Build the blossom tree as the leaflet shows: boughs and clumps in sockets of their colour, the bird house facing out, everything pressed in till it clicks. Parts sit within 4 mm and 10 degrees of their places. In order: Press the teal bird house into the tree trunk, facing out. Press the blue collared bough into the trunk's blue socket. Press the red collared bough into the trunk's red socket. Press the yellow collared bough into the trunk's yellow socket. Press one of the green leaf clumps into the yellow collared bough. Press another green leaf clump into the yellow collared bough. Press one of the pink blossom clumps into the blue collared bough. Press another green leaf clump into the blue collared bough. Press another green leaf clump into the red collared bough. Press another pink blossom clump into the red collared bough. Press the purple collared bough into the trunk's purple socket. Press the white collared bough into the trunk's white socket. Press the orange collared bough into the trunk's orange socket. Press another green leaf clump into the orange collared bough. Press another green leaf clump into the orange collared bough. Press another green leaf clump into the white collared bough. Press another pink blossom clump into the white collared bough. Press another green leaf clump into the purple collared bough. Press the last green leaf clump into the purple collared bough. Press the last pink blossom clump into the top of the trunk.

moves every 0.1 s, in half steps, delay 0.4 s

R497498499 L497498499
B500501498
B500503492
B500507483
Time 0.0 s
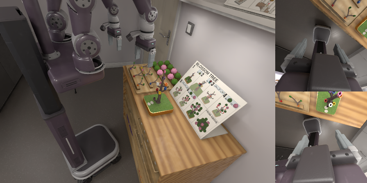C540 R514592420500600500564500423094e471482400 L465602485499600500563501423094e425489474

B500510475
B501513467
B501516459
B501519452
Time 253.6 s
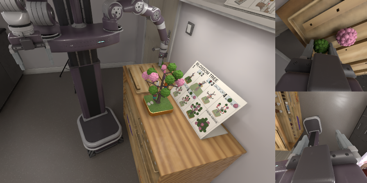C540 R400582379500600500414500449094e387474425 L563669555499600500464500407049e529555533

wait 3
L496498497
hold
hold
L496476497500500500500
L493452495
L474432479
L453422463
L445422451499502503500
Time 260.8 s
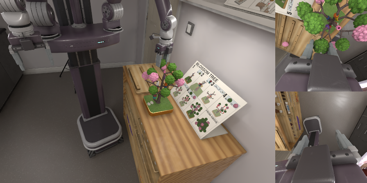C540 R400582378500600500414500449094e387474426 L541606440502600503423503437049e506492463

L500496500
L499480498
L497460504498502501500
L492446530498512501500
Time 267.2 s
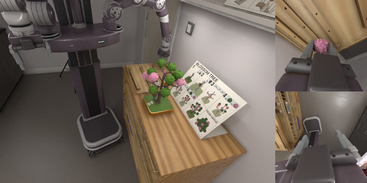C540 R400582379500600500414500449094e387474425 L558651533501600500419500558049e530530522

L453422434499500507500
L461424428499502507500
L468426424499502507500
L477428420
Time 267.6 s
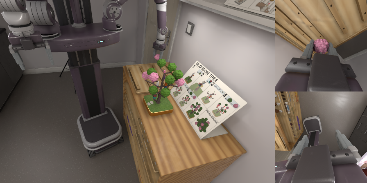C540 R400582379500600500414499449094e387474425 L545634523498600501419498559049e525510515

L485430414498502505500
L491434413
L496438409
L501442406
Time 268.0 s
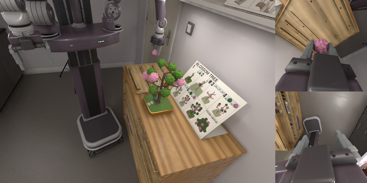C540 R400582379500600500414500449094e387474426 L539618507494600502420494560049e517495502

L505446404
L509450404497498499500
L512452401496498497500
L511456399496500497500
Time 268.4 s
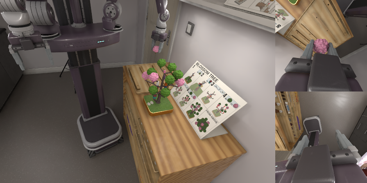C540 R400582379500600500414500449094e387474426 L538604487493600502420493560049e508485489

L513460398496500497500
L512466396496498497500
L511472395496498497500
L509478394496500497500
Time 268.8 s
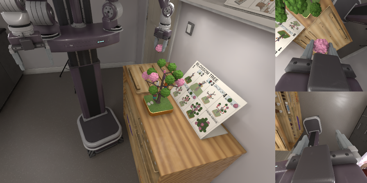C540 R400582379500600500414500449094e387474426 L540595469495600502420495559049e503482482

L506486393498500496500
L503496396
L499504405496500497500
L496508427
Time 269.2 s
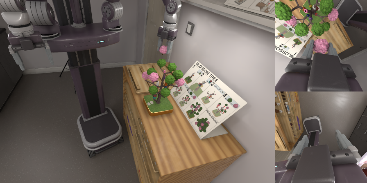C540 R400582379500600500414500449094e387474426 L543588443498600502419497559049e501483470

L497510453
L498506477
hold
hold
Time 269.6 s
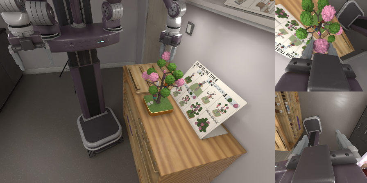C540 R400582378500600500414500449094e387474426 L543588425499600502419499559049e502487461

hold
hold
hold
hold
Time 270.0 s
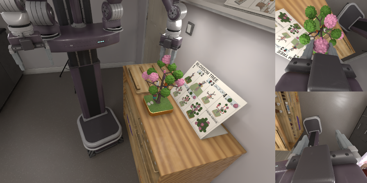C540 R400582379500600500414500449094e387474426 L543590420500600500419499559049e502489457

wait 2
L503514510501500502500
L508530516
L506538513
L502538508500498500500
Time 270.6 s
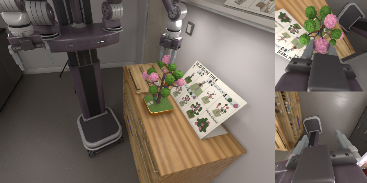C540 R400582378500600500414500449094e387474426 L543590420500600501419499559049e502489457

L500530504
L499524503500500500500
L498520501
L498520501
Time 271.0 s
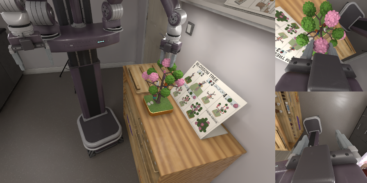C540 R400582378500600500414500449094e387474426 L544598422498600501419498558049e506493456

L499522503
L499518503
L499518503
hold
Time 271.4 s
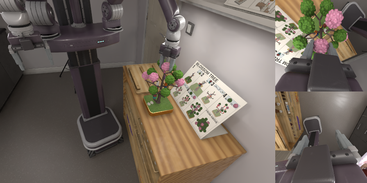C540 R400582378500600500414500449094e387474426 L544602422498600501419498558049e507495455

hold
hold
L499506503
L499494503
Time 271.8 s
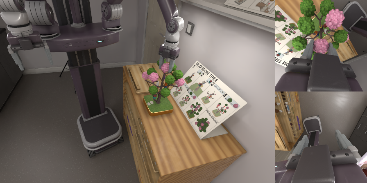C540 R399582379500600500414500449094e387474425 L544603422499600501419499558049e508496454

L499492503
hold
hold
L496492502
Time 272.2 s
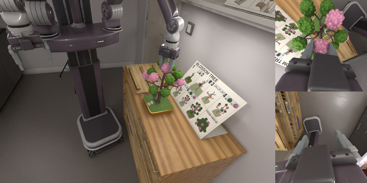C540 R400582378500600500414500449094e387474425 L544603422499600501419499558049e507496454

L496492502501500502515
hold
hold
hold
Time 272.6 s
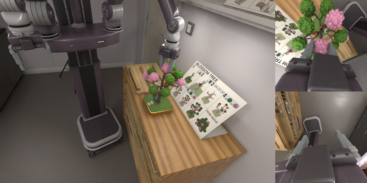C540 R400582378500600500414500449094e387474426 L544603422499600501419499558049e507496455

L498496501
L498478501
L497458504
L483446515
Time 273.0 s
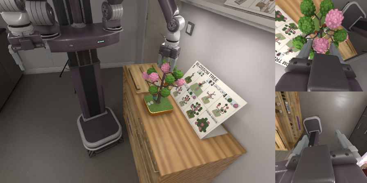C540 R400582379500600500414500449094e387474426 L544602422498600501419498558064e507495455

L468444526
L456452537
L447466546
L441478548
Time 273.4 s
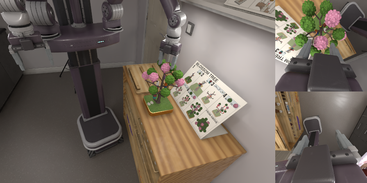C540 R400582378500600500414500449094e387474426 L543595423498600501419498558064e504490458

L439484549
L441490548
L445494547
L457496539
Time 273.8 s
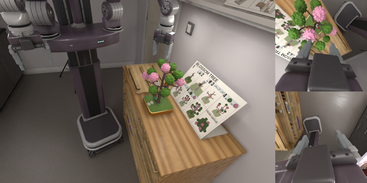C540 R400582379500600500414500449094e387474426 L532586433499600501419499558064e494481466

L470498526
L485498514
hold
hold
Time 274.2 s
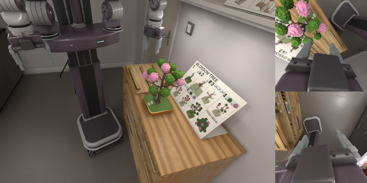C540 R400582379500600500414500449094e387474425 L521585442499600501419499558064e486476473

hold
hold
hold
hold
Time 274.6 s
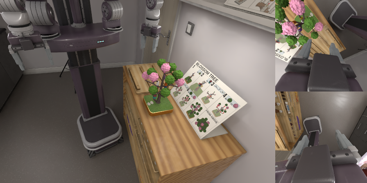C540 R400582378500600500414500449094e387474425 L519585444498600501419498558064e485475474

hold
hold
hold
hold
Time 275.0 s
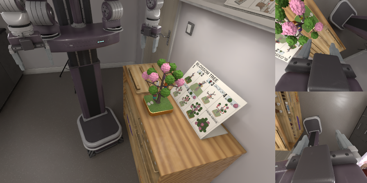C540 R400582379500600500414500449094e387474425 L519585444498600501419498558064e485475474

hold
hold
hold
hold
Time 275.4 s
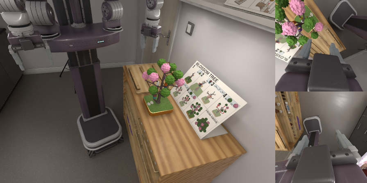C540 R400582378500600500414500449094e387474425 L519585444498600501419498558064e485475474

done
